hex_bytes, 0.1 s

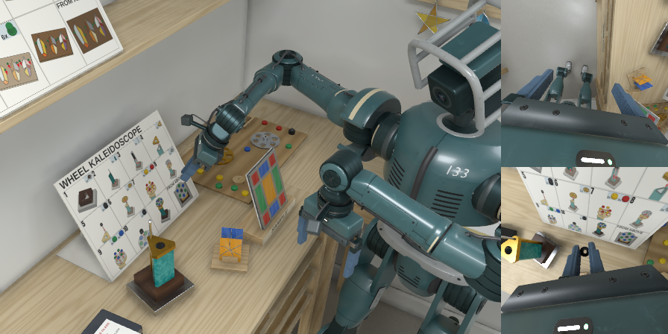R -114 921 1199, -53 85 -1, -1 0 100, 16. L 198 806 809, 0 100 0, -69 0 72, 110. Base. Camera 1145, 4 60 80, 100 -6 0

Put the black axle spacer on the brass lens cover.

8446B77E17B07FE87CFFF800800800800800800000800800800
